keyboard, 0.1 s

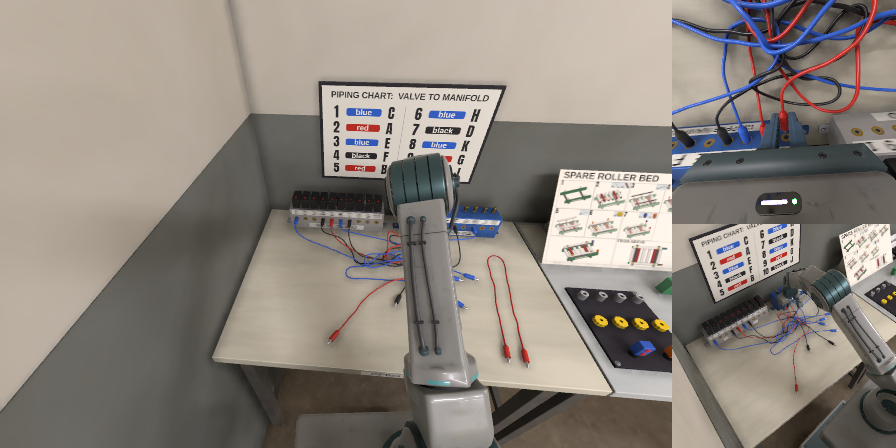R 253 657 705, 2 97 26, -100 0 8, 12. Base. Camera 706, 0 66 75, 100 0 0

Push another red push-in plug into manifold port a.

> w3 x12
